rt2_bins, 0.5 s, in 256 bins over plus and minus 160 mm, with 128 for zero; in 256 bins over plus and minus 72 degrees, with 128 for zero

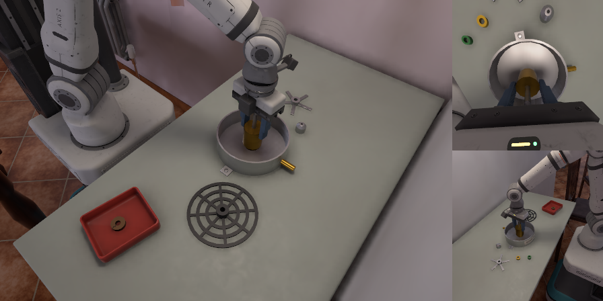R 450 208 73, 0 0 -100, 100 -7 0, 47. Camera 719 -205 604, -40 47 -79, 75 66 1

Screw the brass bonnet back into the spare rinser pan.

0 128 128 127 129 128 59 111
